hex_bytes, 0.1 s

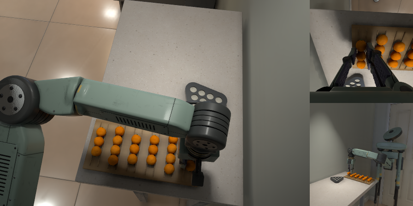R 94 659 152, 0 100 0, -99 0 11, 24. Camera 713, 0 90 43, 100 0 0

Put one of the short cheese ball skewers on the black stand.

7857D67CF8017FE719D88
